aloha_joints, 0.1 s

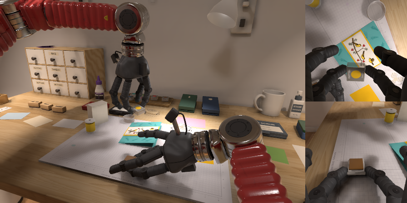R joints 79 -6 -55 67 114 -86 21, 453 227 38, -66 66 -36, 71 70 0, 126, tips 18 -74 147, 18 74 147, -18 21 150, -18 -21 150. L joints -17 123 45 109 -70 90 58, 510 374 111, 3 14 -99, 95 30 7, 52, tips 18 34 146, 18 -34 146, -18 -22 150, -18 22 150. Torso joints 178. Camera 318 -121 305, 44 83 -33, 89 -46 2
[-0.292, 2.138, 0.784, 1.908, -1.230, 1.576, 1.008, 0.41, 0.018, 0.034, 0.146, 0.018, -0.034, 0.146, -0.018, -0.022, 0.150, -0.018, 0.022, 0.150, 1.386, -0.101, -0.967, 1.168, 1.982, -1.501, 0.372, 1.00, 0.018, -0.074, 0.147, 0.018, 0.074, 0.147, -0.018, 0.021, 0.150, -0.018, -0.021, 0.150, 0.178]

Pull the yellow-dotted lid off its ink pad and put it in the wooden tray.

[-0.336, 2.150, 0.785, 1.809, -1.310, 1.579, 0.771, 0.41, 0.018, 0.034, 0.147, 0.018, -0.033, 0.147, -0.018, -0.010, 0.146, -0.018, 0.010, 0.146, 1.441, -0.094, -1.020, 1.195, 1.957, -1.488, 0.414, 1.00, 0.018, -0.074, 0.147, 0.018, 0.074, 0.147, -0.018, 0.009, 0.146, -0.018, -0.010, 0.147, 0.178]
